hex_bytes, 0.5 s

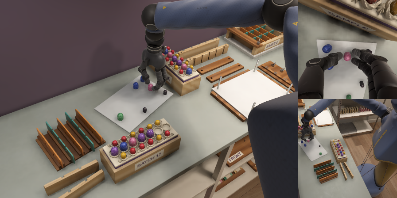R 49 824 962, 0 100 0, 78 0 -63, 25, tips 0 -25 176, 15 23 178, -15 23 178. Camera 866, 3 69 72, 100 -4 0

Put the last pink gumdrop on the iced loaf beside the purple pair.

8037FF82F800800800E528008688018007A5801800798801
